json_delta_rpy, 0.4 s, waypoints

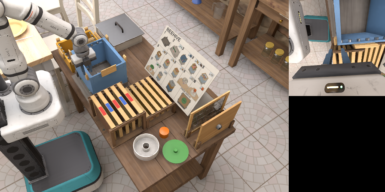R 350 10 288, 0 0 -100, 99 14 0, 27. Base. Camera 226 -966 1288, 25 56 -79, 91 -42 0

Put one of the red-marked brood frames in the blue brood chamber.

{"arm": {"position": {"x": -4.3, "y": -152.8, "z": -63.9}, "rotation": {"roll": -0.7, "pitch": -0.2, "yaw": 0.0}}}
